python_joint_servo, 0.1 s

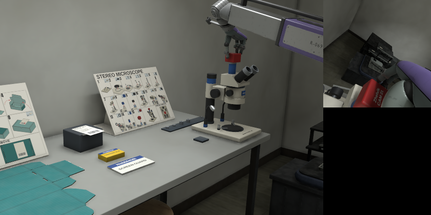R joints 28 102 253 -37 -96 79, 657 -447 369, 1 0 -100, -38 -92 0, 51, tips 15 14 122, 24 79 123, 6 80 123, -9 30 74, -17 31 64. Torso joints 700. Base. Camera 62 1126 530, 51 -83 -24, -85 -53 3
arm.servo_j([0.489, 1.777, 0.253, -0.647, -1.671, 1.375])
arm.gripper.move(0.051)
arm.move_thumb(0.015, 0.014, 0.122)
arm.move_index(0.024, 0.079, 0.123)
arm.move_middle(0.006, 0.080, 0.123)
arm.move_ring(-0.009, 0.030, 0.074)
arm.move_little(-0.017, 0.031, 0.064)
torso.move(0.700)
base.move(0.000, 0.000, 0.000)

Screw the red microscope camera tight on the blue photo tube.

arm.servo_j([0.484, 1.772, 0.267, -0.664, -1.746, 1.466])
arm.gripper.move(0.053)
arm.move_thumb(0.015, 0.012, 0.122)
arm.move_index(0.024, 0.081, 0.123)
arm.move_middle(0.006, 0.081, 0.123)
arm.move_little(-0.016, 0.031, 0.064)
